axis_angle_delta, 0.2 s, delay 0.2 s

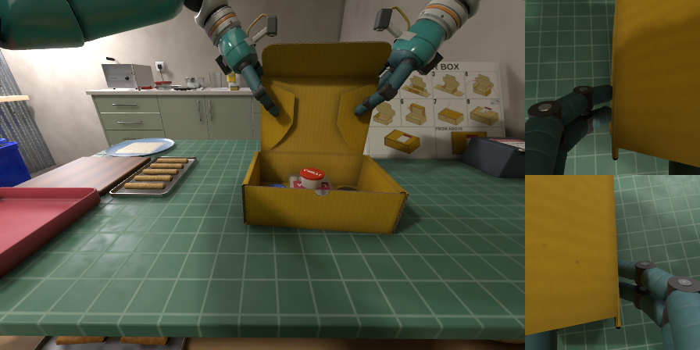R 587 -181 168, 6 58 -81, 100 -10 1, 2, tips 0 -10 141, 12 9 143, -12 8 143. L 606 -23 164, -7 -56 -83, -99 11 2, 1, tips 0 12 142, 12 -6 144, -12 -6 144. Base. Head 0 26. Camera 195 0 219, 90 0 -43, 0 -100 0

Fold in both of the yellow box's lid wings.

right position: 0.0 -0.3 -0.1; rotation: -0.01 0.59 -0.81 2.9; gripper: 0.6; thumb: 0.0 -0.2 0.0; index: 0.0 0.4 0.0; middle: 0.0 0.4 0.0
left position: 0.1 0.2 0.0; rotation: 0.01 0.51 0.86 2.7; gripper: 2.1; thumb: 0.0 1.2 0.3; index: 0.0 -0.9 0.3; middle: 0.0 -0.9 0.3
head: 0.1 -0.1
